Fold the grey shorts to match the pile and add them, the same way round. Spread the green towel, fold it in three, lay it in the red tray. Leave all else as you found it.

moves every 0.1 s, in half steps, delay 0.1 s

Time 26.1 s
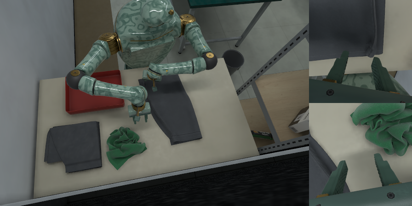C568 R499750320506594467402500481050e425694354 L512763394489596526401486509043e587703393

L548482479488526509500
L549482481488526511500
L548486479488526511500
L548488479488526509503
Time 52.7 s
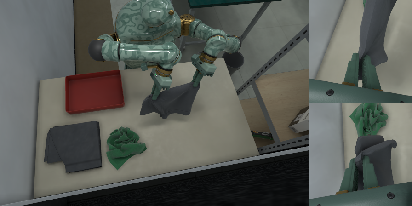C568 R514695333475583450467541585010e456659370 L561695352474583450467541585008e619695414

hold
hold
hold
hold
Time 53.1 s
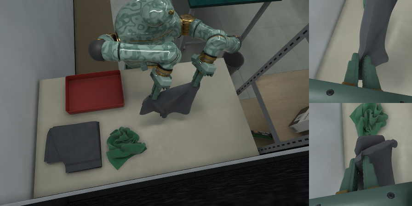C568 R514695333475583450467541585010e456659370 L561695352474583450467541585008e619695414

hold
hold
hold
hold
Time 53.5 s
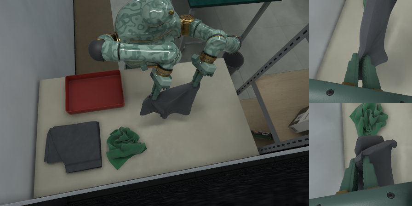C568 R514695333475583450467541585010e456659370 L561695352474583450467541585008e619695414

hold
B500499498
B500497495
B501496493
